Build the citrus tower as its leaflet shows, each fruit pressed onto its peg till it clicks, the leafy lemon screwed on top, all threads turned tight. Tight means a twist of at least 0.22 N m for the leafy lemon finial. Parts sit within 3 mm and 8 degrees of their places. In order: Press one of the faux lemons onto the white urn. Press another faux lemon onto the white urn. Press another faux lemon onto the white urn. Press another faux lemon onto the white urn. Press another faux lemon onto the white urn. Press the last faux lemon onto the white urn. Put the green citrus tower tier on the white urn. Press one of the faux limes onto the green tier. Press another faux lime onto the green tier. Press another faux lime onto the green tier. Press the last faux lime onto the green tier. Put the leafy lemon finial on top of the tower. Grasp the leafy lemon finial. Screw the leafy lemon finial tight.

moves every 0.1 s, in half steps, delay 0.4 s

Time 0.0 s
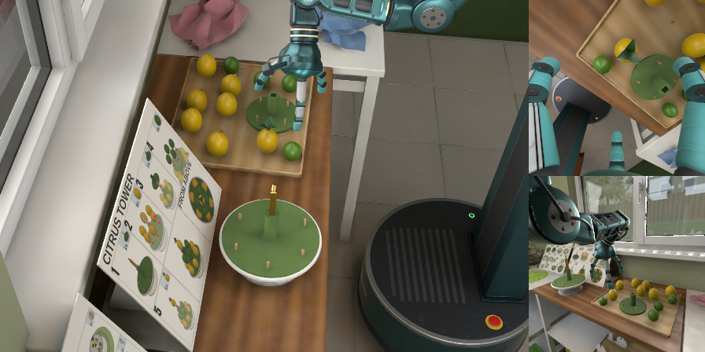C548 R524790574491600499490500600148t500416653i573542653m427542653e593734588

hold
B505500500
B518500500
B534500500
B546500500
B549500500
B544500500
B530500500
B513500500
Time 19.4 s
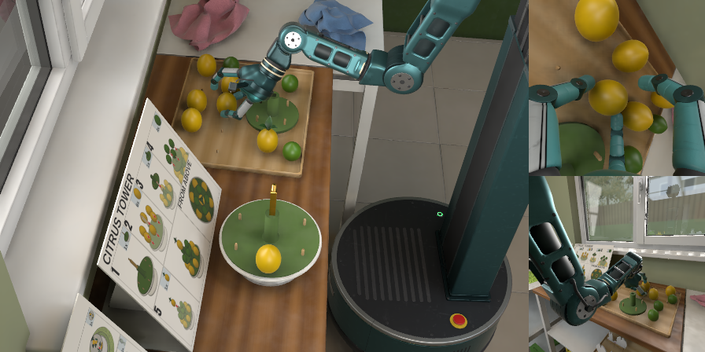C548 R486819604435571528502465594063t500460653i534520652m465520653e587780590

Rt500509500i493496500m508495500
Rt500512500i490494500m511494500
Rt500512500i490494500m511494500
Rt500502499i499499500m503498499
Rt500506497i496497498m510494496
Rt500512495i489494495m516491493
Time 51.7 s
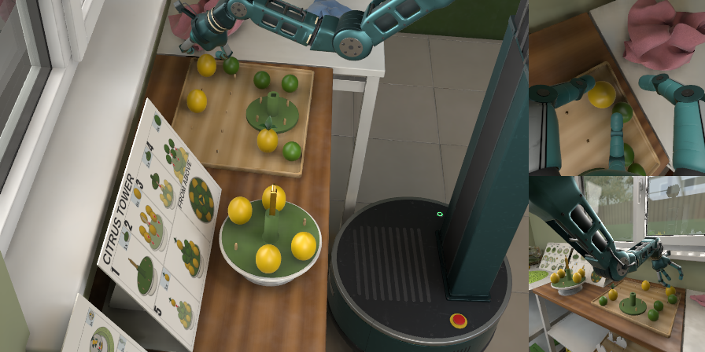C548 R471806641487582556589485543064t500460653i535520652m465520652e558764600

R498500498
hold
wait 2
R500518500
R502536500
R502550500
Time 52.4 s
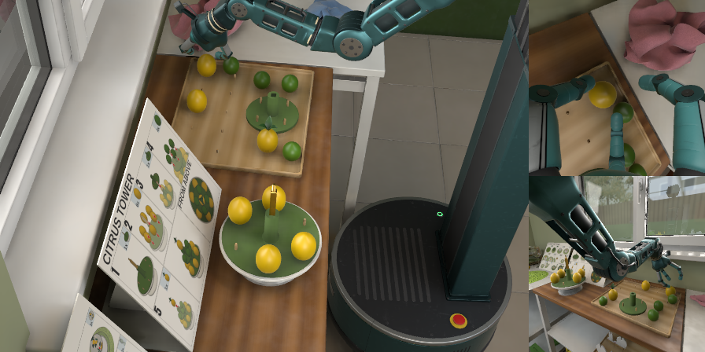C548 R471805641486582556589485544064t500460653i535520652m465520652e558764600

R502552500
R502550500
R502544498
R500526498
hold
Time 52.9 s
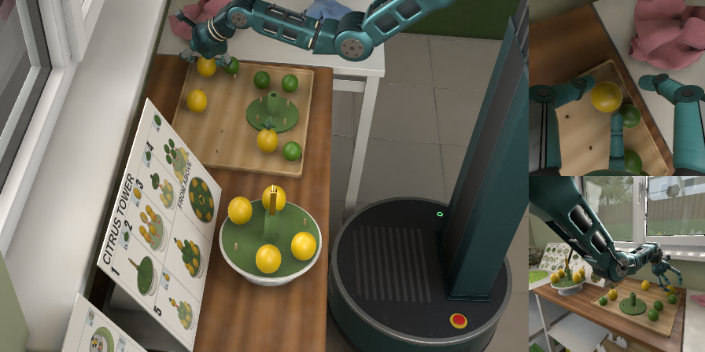C548 R471814641487582556589485543064t500460653i535520652m465520652e558764599

hold
Rt500503500i498499500m502499500
Rt500509500i493496500m507496500
Rt500512500i490494500m510494500
Rt500512500i490494500m510494500
Rt500502500m501500500
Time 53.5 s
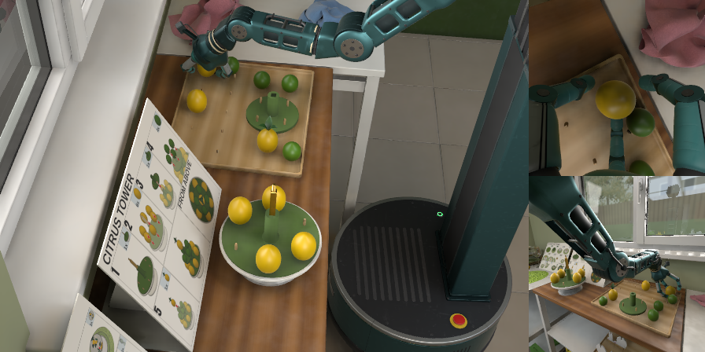C548 R471820641486582556589485543064t500460653i535520652m465520652e558764599

R500500502t500505498i496498498m507496497
Rt500510495i491495495m514492494
Rt500514494i487493493m519489492
R500496500m518490493
R500476498i488493495
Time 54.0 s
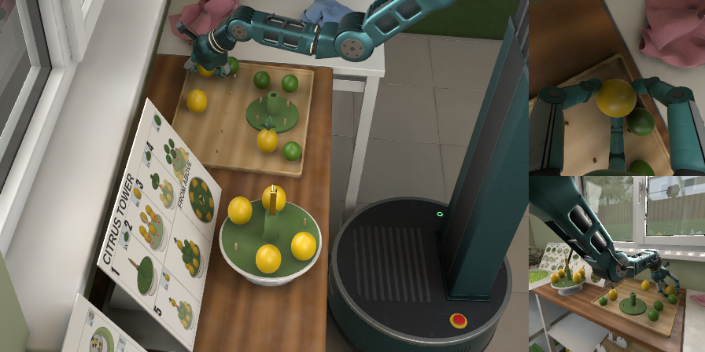C548 R471820641486582556589485544048t500468653i526515653m470517653e558765599

R499456492
R501444466500496498500i488494496
R506442436500494498500
R512448411500492498500
R516458397500492498500
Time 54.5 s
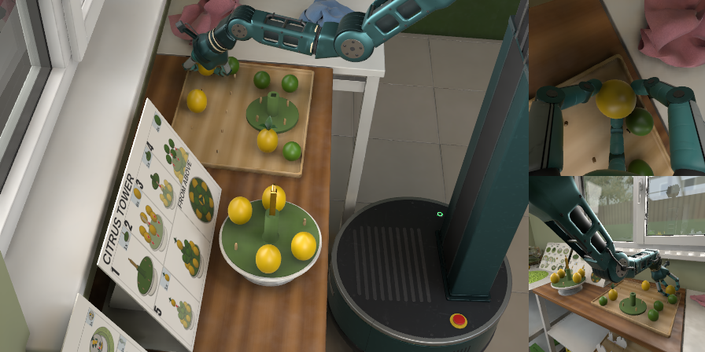C548 R471817641486582556589485544045t500470652i525514651m471517652e559765599

R518468392500492498500
R518470392498492498500
R516472391498492498500
R516472391498492500500
R516472391498490500500
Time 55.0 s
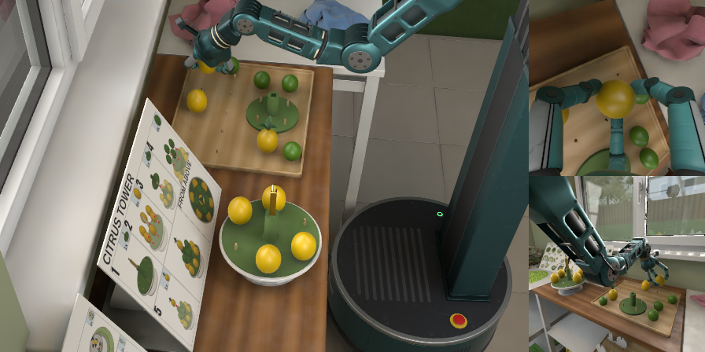C548 R474804618483582555585484550045t500470652i525514651m471517652e563769590

R516474391498490500500
R516476391498490500500i488494496m517489493
R515476391498490500500i488495496m517489493
R513476391496490499500i488495496m517489493
R511478390496490499500i488495496m517488493
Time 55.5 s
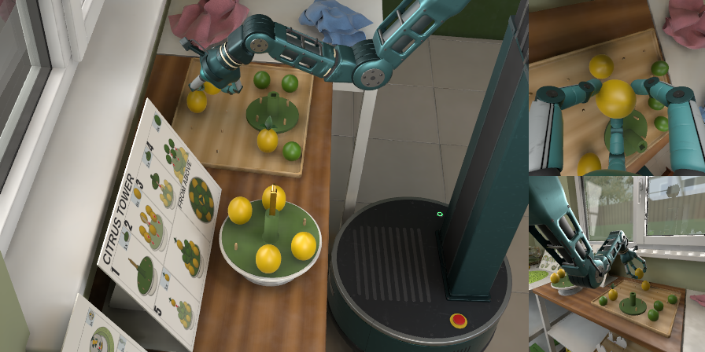C548 R478797592479583552581485556045t500470652i525514651m471517652e566771579

R511482388498490498500i488495496m517488493
R509482388498490500500i488495496m517488493
R505484387498490500500i488495496m517488493
R501486389498490500500i488495496m517488493
R497488388498490502500i488495496m517488493
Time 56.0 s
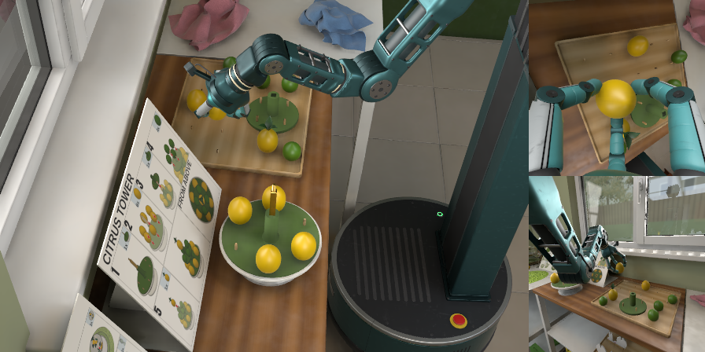C548 R482791564475584548576486564045t500470652i525515651m471517652e565768567

R493490388495492503500i488495496m517488493
R491494387495492503500i488495496m517488493
R490496389495492503500i488495496m517488493
R493498388495490505500i488495496m517488493
R499500389495488505500i488495496m517488493
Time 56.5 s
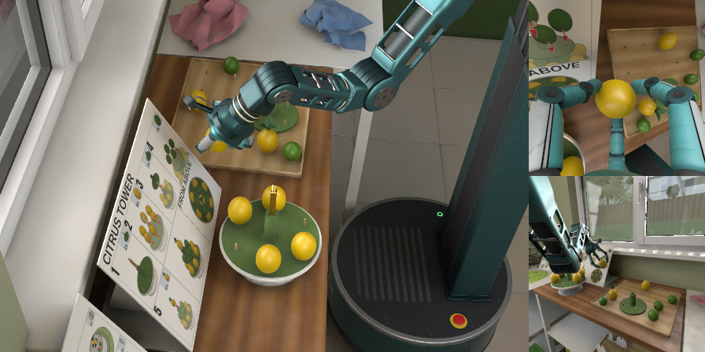C548 R482787531470584544570487571045t500470652i525515651m471517652e562761553

R513504391497482504500i488495496m517488493
R528508395500478502500i488496496m517488492
R548520408504472499500i488496496m517487492
R562530424507470497500i488496496m517487492
R554542454507476497500i488496496m516488493
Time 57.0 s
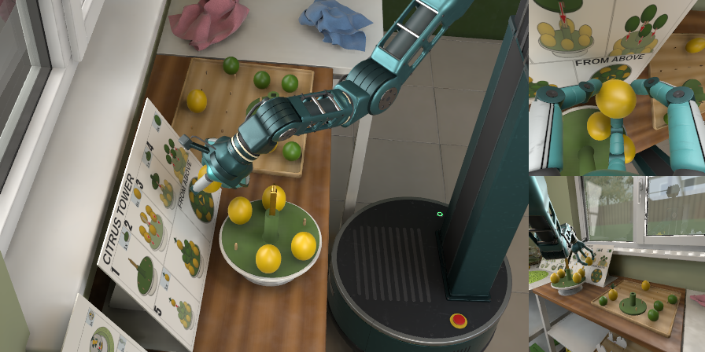C548 R481787502463584539563491577045t500470652i525515651m471517652e561749538

R534544477506484499500i488496496m516488493
R515530492i488496496m516488493
Ri488496496m516488493
Ri488496496m516488493
Ri489496497m516488493
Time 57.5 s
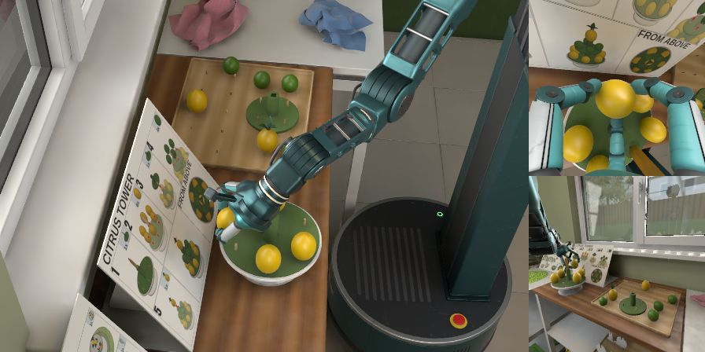C548 R493794486457583536546486588045t500470652i525515651m471517652e567749532

Ri489496497m516488493
Ri489496497m516488493
R500500502i488496496m516487493
Ri488496496m516487493
R500500502500498500500i488496496m516487493
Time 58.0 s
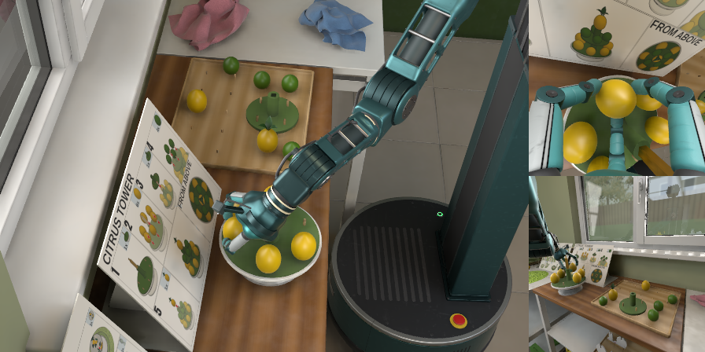C548 R494797485456583535544486589045t500470652i525515651m471517652e568750532

Ri489496496m516487493
Ri489496496m516487493
Ri489496496m516487493
R502506500t499521491i478490490m527481485
R502518498502500500500t499532484i465483479m539475473
R504526499504500503500t499533482i464482477m540474470
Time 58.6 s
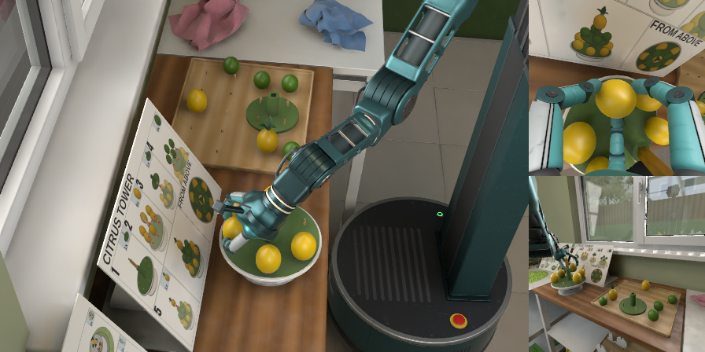C548 R494797486456583535543485589045t500470652i525515651m471517652e568750533

R502526500t499533482i465482478m540474471
R502528500502500502500t499533482i465483478m540474471
R502528500t499533482i465483478m540474471
R502526500i465483479m540474471
R502526500i465483479m540474471
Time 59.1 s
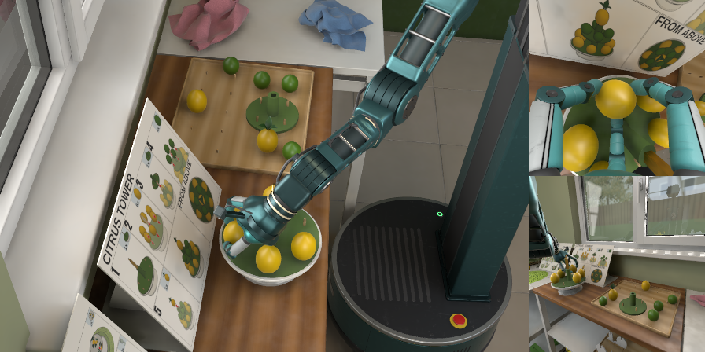C548 R494802485455582536544485589043t500471651i524514651m472516651e569750532

R502530502i465483479m539474473
R500530502497500493500i465483479m539474473
R500520502t500532483i464479475m540477475
R500510502
R502502502502502498500
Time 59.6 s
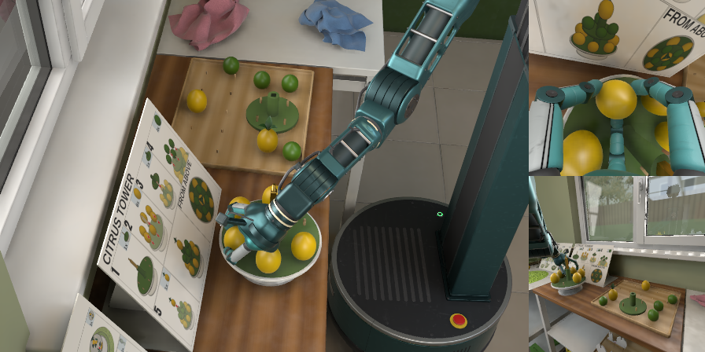C548 R494805485454581536544486589043t500471651i524514651m472516651e568749532

R502494502
R502492500502500500500
R502492500
hold
hold
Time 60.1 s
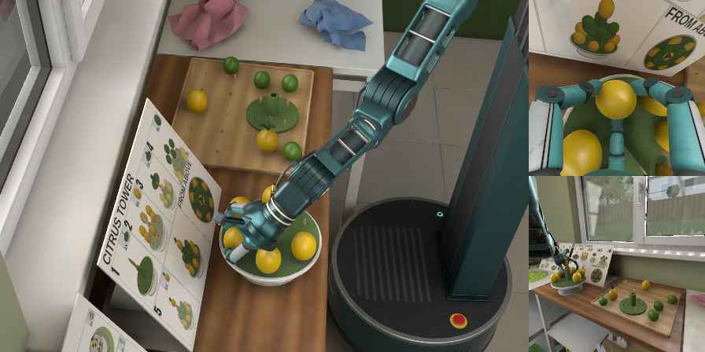C548 R494805485456582536544485589043t500471651i524514651m472516651e568750532

R502496500t500518493i480489490m523487490
R502500500t500499500i499500500m501500500
Ri501500500m499500500
Rt500499500i501500500m499501500
Rt500499500i501501500m499501500
Rt500498500i501501500m498501500
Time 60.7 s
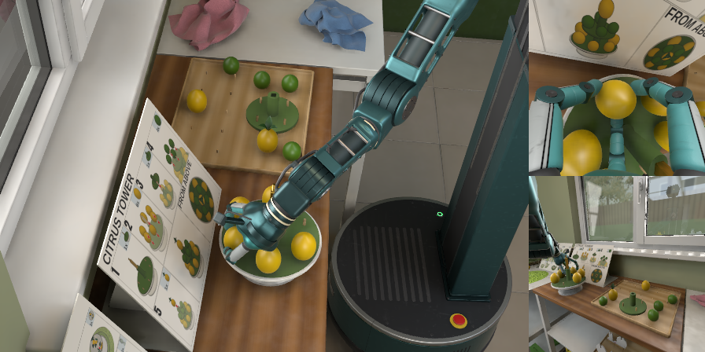C548 R494805485456582536544485589044t500470651i524514651m471516652e568750532

Rt500493500i508504500m494503500
Ri509505500
Ri507504501m497501501
R500496500t500498501
R500476498
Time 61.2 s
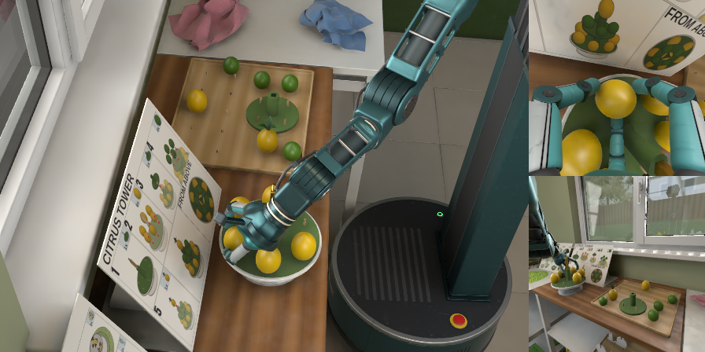C548 R494805485456582536544485589051t500466652i527516651m469518652e568750532

R505450497498502502500
R518424487494504501500
R533410481490506500500
R548402479488508500500
R554404490488510498500
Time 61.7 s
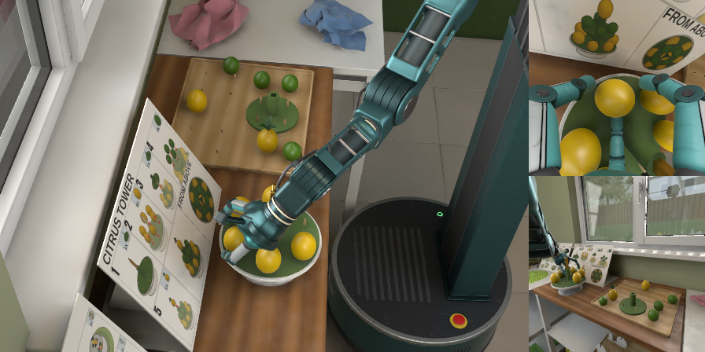C548 R495800485455582536544485589064t500460653i535520652m465520653e569750532

R556410515491510495500
R550420546495508493500
R531440577501504492500
R509460599507500493500
R489486610513496494500
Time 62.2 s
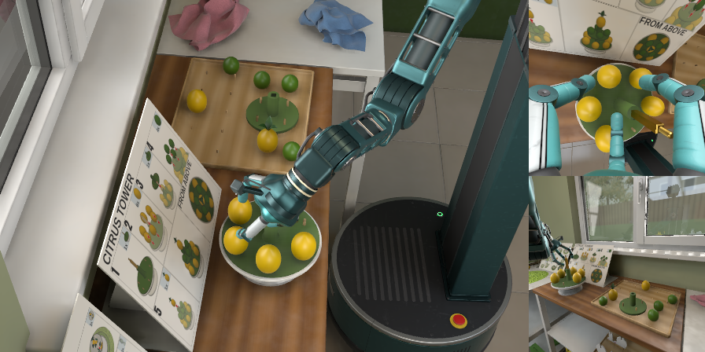C548 R505778481458585530549494587064t500460653i535520652m465520653e573752531

R475502610515492496500
R465514608512490498500
R459522607510490500500
R458528605510490501500
R456532601510490503500
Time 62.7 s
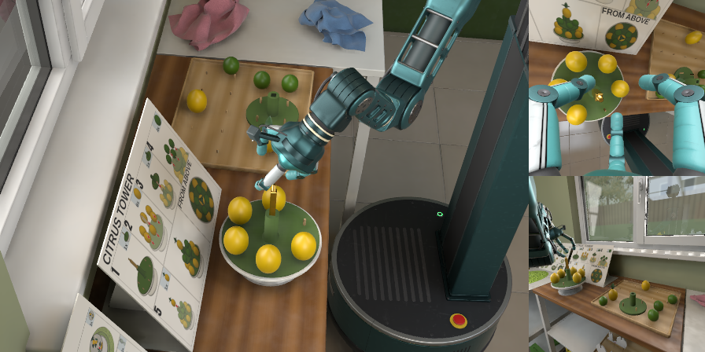C548 R508767506461586533547488587064t500460653i535520652m465520653e571759540

R457534599508490503500
R457536599508490503500
R456536601508488503500
R457536599508488503500
R459536599510490503500
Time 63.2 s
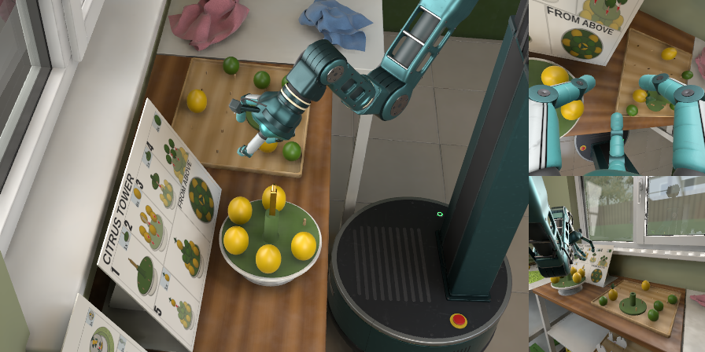C548 R499773530457583536540482590064t500460653i535520652m465520653e569767557

R459536599510490503500
R461538599510488503500
R461538599508488503500
R461538599508488503500
R459538599510488503500
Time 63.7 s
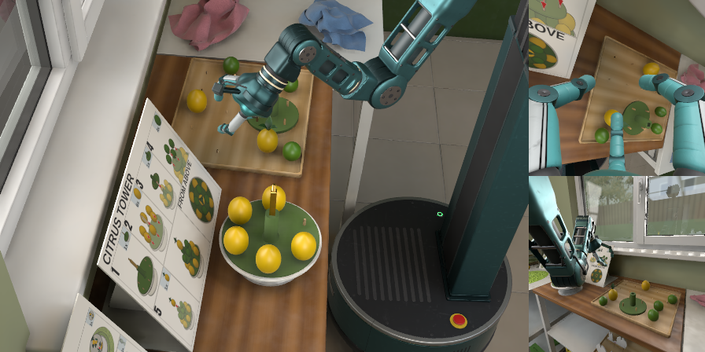C548 R487783556452579537531476592064t500460653i535520652m465520653e570772572

R459540599510488503500
R459540597508488503500
R461540595508488503500
R466542592507490505500
R475542573505494505500
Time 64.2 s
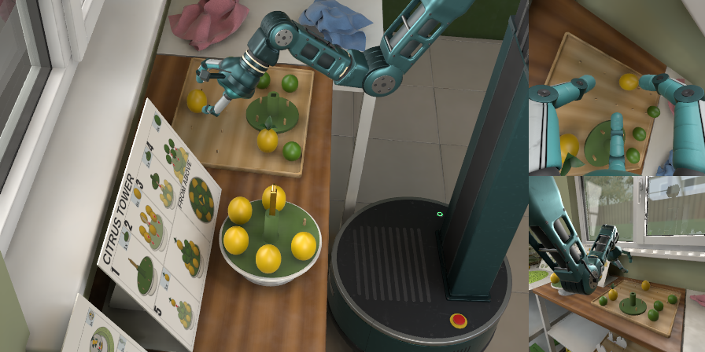C548 R475794585445575537521469593064t500460653i535520652m465520653e570773583

R485536548504496503500
R493522521
R499508506
hold
hold
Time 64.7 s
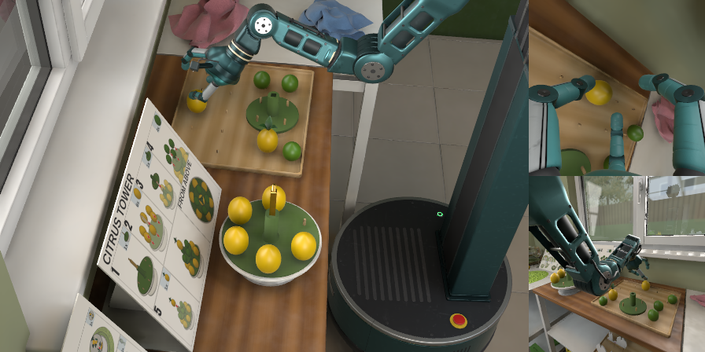C548 R467803604440571537515465592064t500460653i535520652m465520653e568772591

R500518500
R500538500
R500552498
R500552498
R500550500
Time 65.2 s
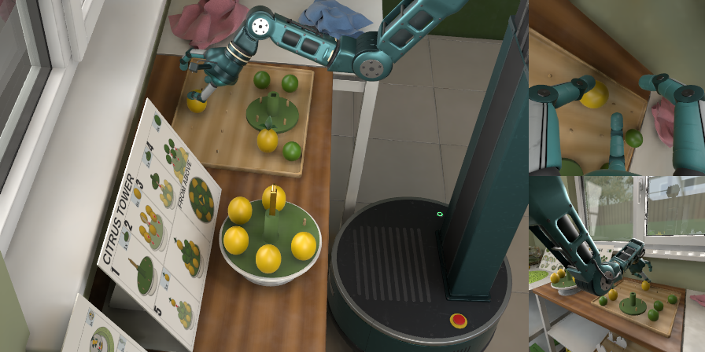C548 R467805606440571537515465592064t500460653i535520652m465520653e568772592

R502542500
R502526500
hold
hold
Rt500504500i498499500m503498500
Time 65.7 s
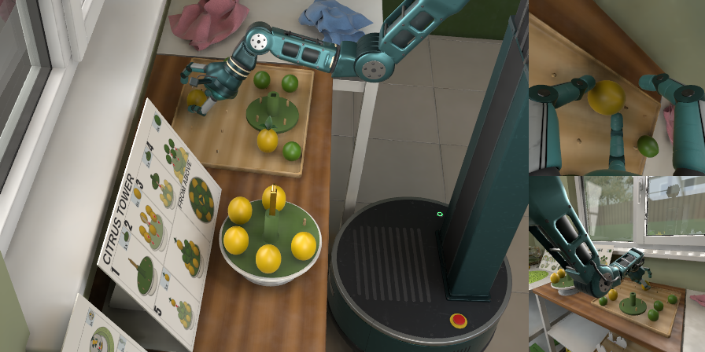C548 R467818606440571537515465592064t500460653i535520652m465520653e570773591

Rt500509500i493496500m508495500
Rt500513500i490494500m511494500
Rt500513500i490494500m511494500
Rt500502499i493496500m502499499
Rt500506497i496497498m509495496
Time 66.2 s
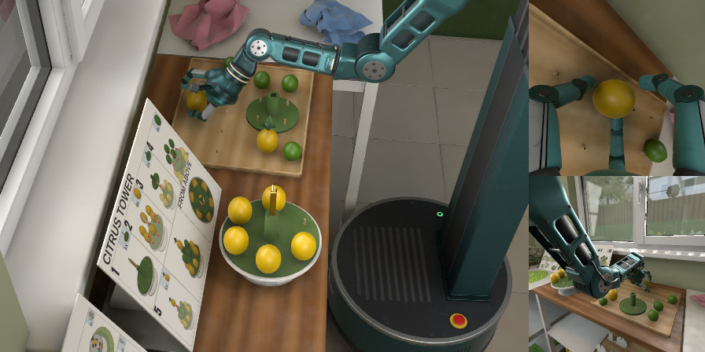C548 R467820606440571537515465592058t500464653i533519652m468519653e570773591

R498500502t500511495i490494495m515491493
Rt500515494i486492493m519489492
R500496500t500515495m519489492
R500478500
R503458494500498500500
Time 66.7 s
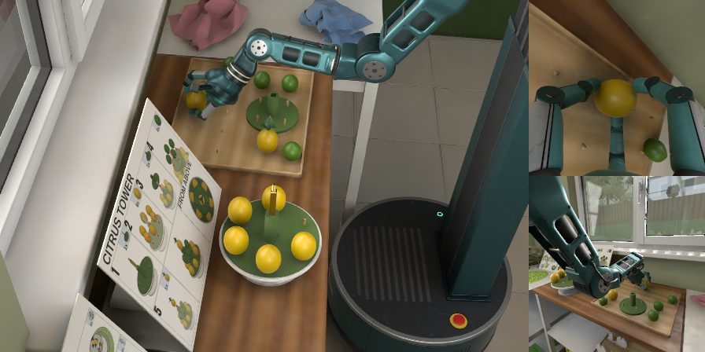C548 R467820606440571537515465592048t500468653i527516652m471517653e570773591

R514442476500494500500
R530438452500488500500
R543448432500484500500
R553460417498480498500
R560470412498480498500
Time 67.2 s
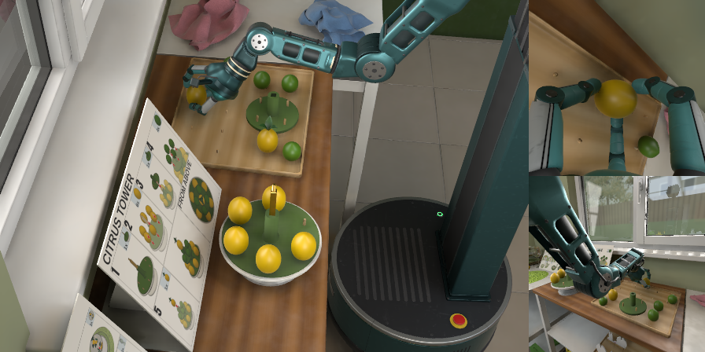C548 R468813604439571535513465593047t500468653i526515652m471517653e571773591

R560472412498478498500
R560476412498478498500
R558476412498478498500
R558476412498478498500
R560476412498476498500
